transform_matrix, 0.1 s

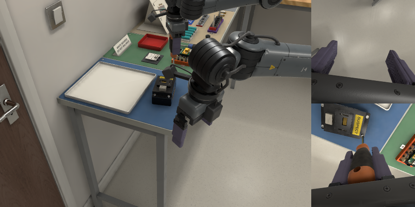R 389 -353 185, 0 0 -100, -3 -100 0, 34. L 500 145 250, 5 -14 -99, -89 -46 2, 94. Base. Camera 704 599 742, -18 -74 -64, -97 25 -1
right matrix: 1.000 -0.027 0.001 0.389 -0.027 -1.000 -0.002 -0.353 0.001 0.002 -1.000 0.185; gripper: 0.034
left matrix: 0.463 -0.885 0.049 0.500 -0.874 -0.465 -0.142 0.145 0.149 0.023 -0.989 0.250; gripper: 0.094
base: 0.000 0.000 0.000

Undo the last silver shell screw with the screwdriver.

right matrix: 1.000 -0.010 0.001 0.389 -0.010 -1.000 -0.002 -0.353 0.001 0.002 -1.000 0.181; gripper: 0.000
left matrix: 0.463 -0.885 0.049 0.500 -0.874 -0.465 -0.142 0.146 0.149 0.023 -0.989 0.250
